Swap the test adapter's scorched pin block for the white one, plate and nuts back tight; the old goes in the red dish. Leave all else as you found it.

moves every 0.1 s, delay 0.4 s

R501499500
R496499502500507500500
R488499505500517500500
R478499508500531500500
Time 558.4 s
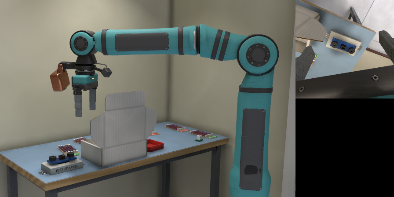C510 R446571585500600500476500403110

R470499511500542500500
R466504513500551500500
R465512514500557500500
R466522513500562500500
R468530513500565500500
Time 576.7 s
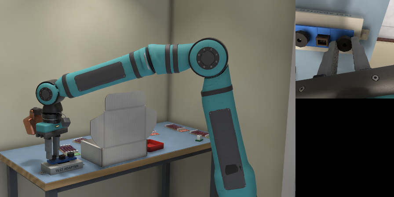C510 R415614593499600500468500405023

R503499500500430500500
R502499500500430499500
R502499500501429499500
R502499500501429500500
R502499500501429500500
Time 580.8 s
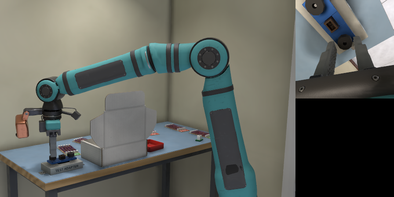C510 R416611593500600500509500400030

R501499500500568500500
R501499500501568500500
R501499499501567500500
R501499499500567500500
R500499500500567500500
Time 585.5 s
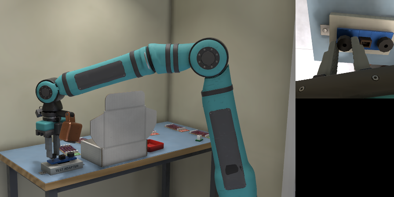C510 R415612593500600500553500585023

R489485515500541500500
R485494520500553500500
R482503523500562500500
R481506524500565500500
R482508524500566500500
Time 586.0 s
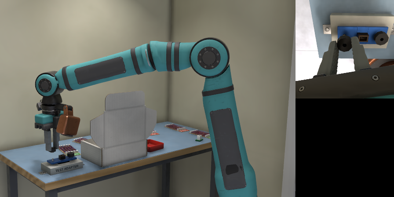C510 R414606595500600500563500578023

R482508524501566500500
R482508524501566501500
R481508524501566501500
R481508524500567501500
R481509524500567500500
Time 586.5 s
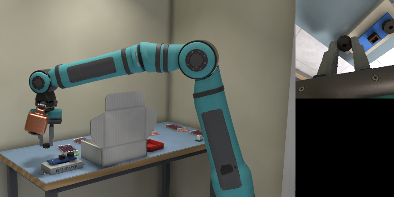C510 R406606605501600499600499492023

R481511524500566500500
R482514523501564500500
R485522519501554500500
R489529514501540500500
R494529508501523500500
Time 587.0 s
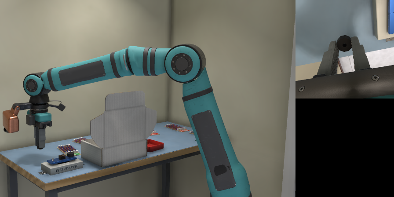C510 R397611615500600499547499412023

R498523503
R500512500
R501504499500500501511
hold
R501499500
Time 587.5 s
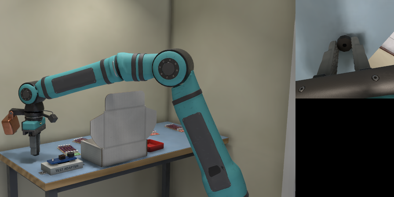C510 R392621622501600500484500401023

hold
hold
hold
R501486499500501500500
R503474499500503500500
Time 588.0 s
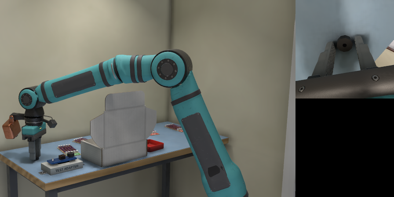C510 R392624622500600500483500401034

R509463496500510499500
R517462492500520498500
R528466486499535496500
R538472481497548495500
R546477478496557495500
R550480476495562495500
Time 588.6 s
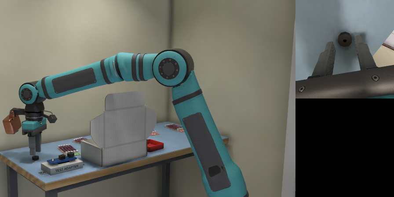C510 R392617622500600500479500402034

R551482476494563496500
R550485476494563497500
R546491478494558498500
R541499480495550499500
R530515485496536499500
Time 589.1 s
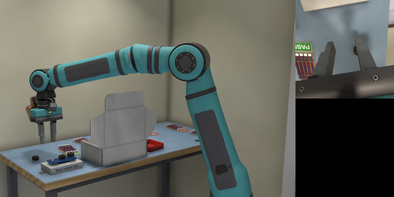C510 R410605614504600493416500445034

R520528490497523500500
R509533495498511500500
R504528498
R502515499500501500500
R501506500501500500466
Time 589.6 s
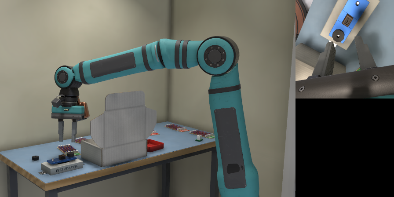C510 R427603606497599484401500514034

R501500500
hold
R501499499500500500500
hold
hold
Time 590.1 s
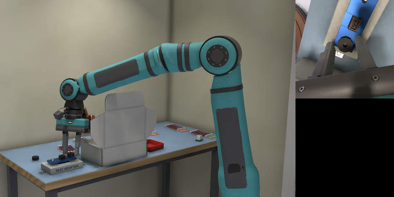C510 R429614605496598483403500524024

R501499499500477500500
R502499500500453500500
R502499500500433500500
R502499500500428500500
R502499500500426500500
R502499500500426500500
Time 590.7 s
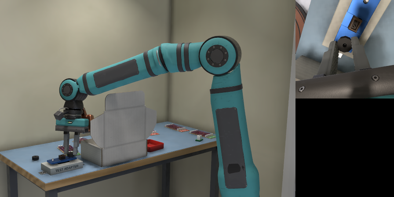C510 R429614605499599483400500503023

R502499500500426500500
R502499500500426500500
R502499500500426500500
R502499501500426500500
R502499501500426500500
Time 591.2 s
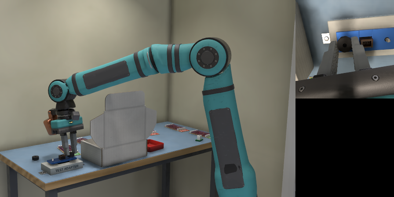C510 R429614605515599492451500413023

R502499501500427499500
R502499501500428499500
R501499501500429499500
R501499501500438499500
R501499501500450499500
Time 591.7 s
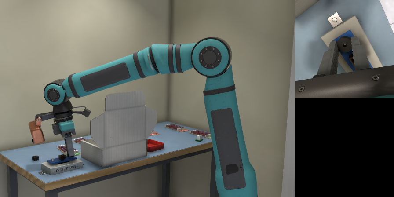C510 R429614605514599509555500417023

R501499501501468500500
hold
hold
hold
hold
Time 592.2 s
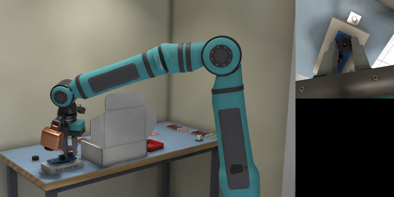C510 R429614605502599517599500487023

R501499501500500500510
R502499501500504500507
R502494501500523500500
R502488500501546500500
R501488500501562500500
R501493499500568500500
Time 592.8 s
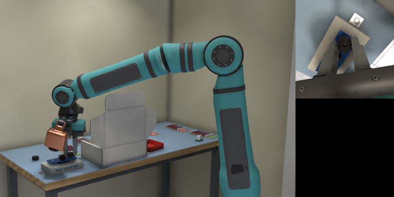C510 R429614605501599517600500491032

R501498499500569500500
R501499499500569500500
R501498499500569499500
R501499499500569500500
R501499499500569500500
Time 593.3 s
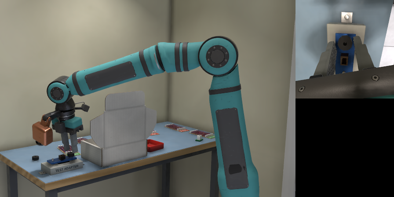C510 R429611605512599512569500427030

R501499499500569500500
R501498499500568500500
R500499500500568500500
R501499499500568500500
R500500499500568500500
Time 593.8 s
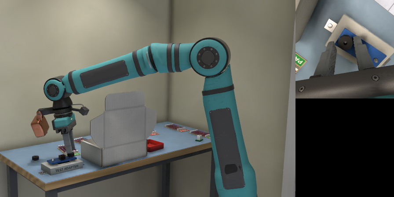C510 R429611605517598495473500404030

R500504499500561500500
R500510499500550500500
R500510500500532500500
R501505500501516500470
hold
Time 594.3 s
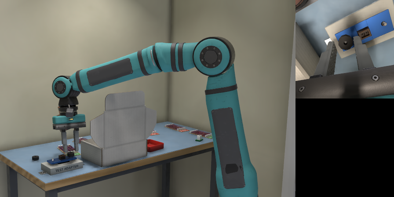C510 R429611605504598483404500473030

hold
R501499499500499500500
R501499500500496500500
R501499499500478500500
R502499500500456500500
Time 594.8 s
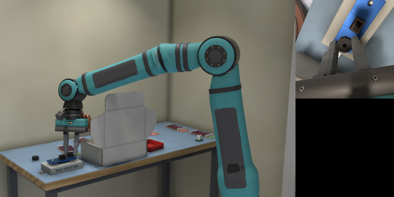C510 R429614605498598483401500511023

R502499500500438500500
R502499500500431500500
R502499500500429500500
R502499500500429500500
R502499500500430500500
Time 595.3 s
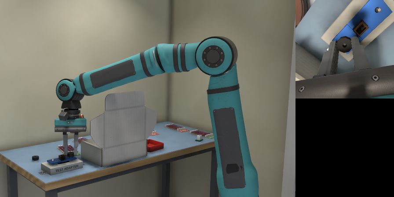C510 R429614605505598483405500470023

R502499500500430500500
R502499500500430500500
R502499501500430500500
R502499501500430500500
R502499501500430500500
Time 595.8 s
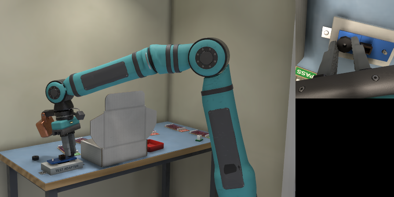C510 R429614605517599496479500402023

R502499501500430500500
R502499501500431500500
R502499501500441500500
R502499501500453500500
R502499501500472500500
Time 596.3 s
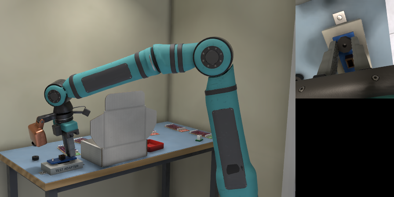C510 R429614605511599513574500433023

R502499501500486500500
hold
hold
hold
R502499501500501500510
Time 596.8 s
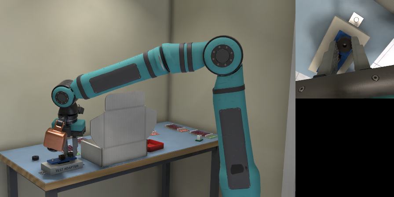C510 R429614605501599517600500491023

R502499501500501500507
hold
hold
R500496500500511500500
R501491500500532500500
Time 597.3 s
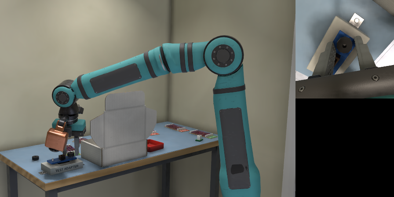C510 R429614605501599517600500492030

R501488500500553500500
R501490499500565500500
R501494499500569500500
R501498499500569499500
R502499499500569500500
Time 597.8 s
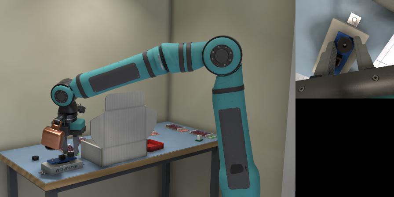C510 R429612605506599516593500463030

R502499499500568500500
R501499499501568500500
R501499500500569500500
R500499499500569500500
R501499499500569500500
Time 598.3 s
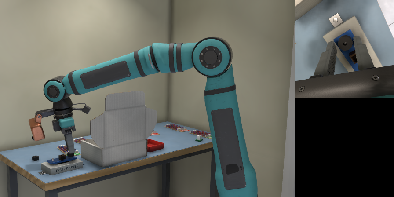C510 R429611605517599502516500401030

R500498499500568500500
R500499499500568500500
R500501500500565500500
R500507499500557500500
R501510499500543500500
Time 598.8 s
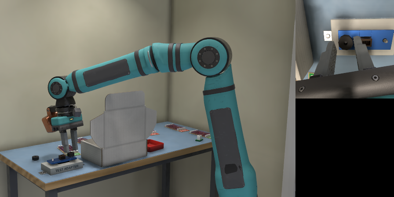C510 R429611605511598487424500435030

R500508499500525500500
R501503500500510500470
hold
hold
hold
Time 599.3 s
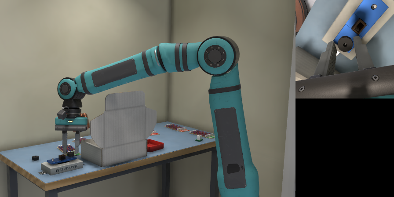C510 R429614605499598482400500507030

R501499500500491500500
R502499500500470500500
R502499500500448500500
R502499500500434500500
R502499500500430500500
R502499500500429500500
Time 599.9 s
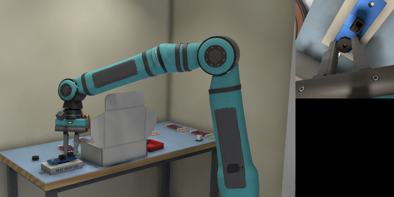C510 R429614605499598482400500504023

R502499500500430500500
R502499500500430500500
R502499501500430500500
R502499501500430500500
R502499501500430500500
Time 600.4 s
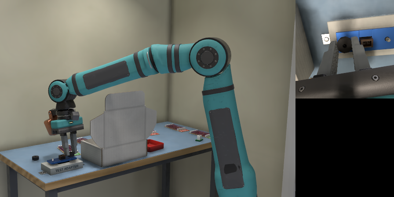C510 R429614605515598491448500414023

R502499501500430500500
R502499501500430500500
R502499501500430500500
R501499501500435500500
R501499501500446500500
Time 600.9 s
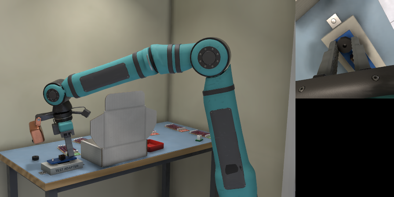C510 R429614605515598509548500413023

R502499501500461499500
R502499501500478499500
hold
hold
hold
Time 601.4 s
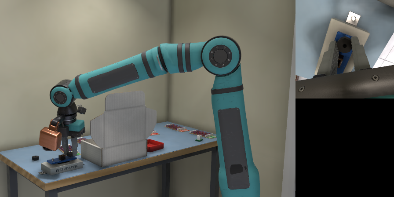C510 R429614605503598517599500483023

R502499501500500500510
R502499501500500500507
R501498500500502500500
R501494500500519499500
R501489499500542499500
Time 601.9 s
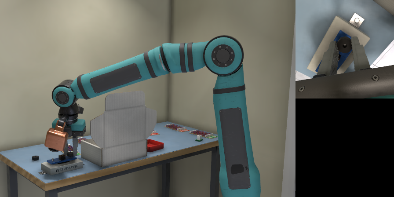C510 R429614605501598517600500492031

R501489500500560500500
R501493499500567500500
R502497500500568500500
R502499499500569500500
R502498499500569500500
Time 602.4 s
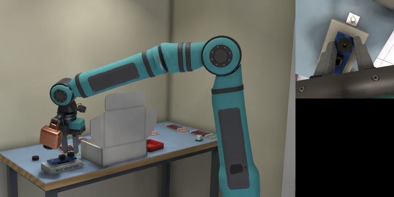C510 R429612605506598516593500464030

R501499499500568500500
R500499499500568500500
R501499499500568500500
R501499498501568500500
R501498499500568500500
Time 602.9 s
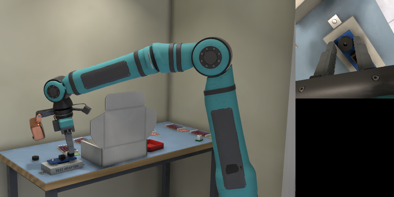C510 R430611605517599503518500402030

R500499499500568500500
R500499499500568500500
R500503500500562500500
R500508499500552500500
R500509500500535500500
